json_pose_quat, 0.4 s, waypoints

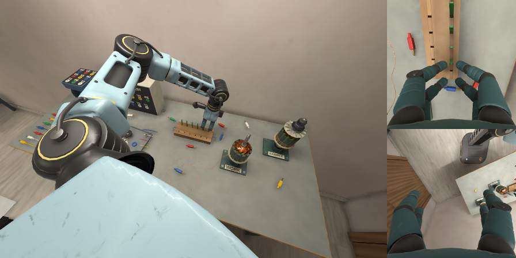R 273 -388 589, 0 0 -100, 0 100 0, 112, tips 19 -66 131, 19 66 131, -19 66 131, -19 -66 131. L 477 291 75, -6 11 -99, 91 42 -1, 15, tips 19 15 131, 19 -15 131, -19 -15 131, -19 15 131. Base. Head 42 54. Camera 107 49 645, 43 39 -81, 67 -74 0
{"right": {"position": [0.273, -0.388, 0.589], "rotation": [0.001, 0.001, -1.000, -0.001], "gripper": 0.112, "thumb": [0.019, -0.066, 0.131], "index": [0.019, 0.066, 0.131], "middle": [-0.019, 0.066, 0.131], "ring": [-0.019, -0.066, 0.131]}, "left": {"position": [0.477, 0.291, 0.075], "rotation": [0.054, -0.539, -0.840, -0.031], "gripper": 0.015, "thumb": [0.019, 0.015, 0.131], "index": [0.019, -0.015, 0.131], "middle": [-0.019, -0.015, 0.131], "ring": [-0.019, 0.015, 0.131]}, "base": [0.000, 0.000, 0.000], "head": [0.735, 0.943]}

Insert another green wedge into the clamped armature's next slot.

{"left": {"position": [0.477, 0.291, 0.065], "rotation": [0.053, -0.538, -0.840, -0.032], "gripper": 0.002, "thumb": [0.018, 0.009, 0.131], "index": [0.019, -0.008, 0.131], "middle": [-0.019, -0.007, 0.131], "ring": [-0.019, 0.007, 0.131]}, "head": [0.733, 0.942]}
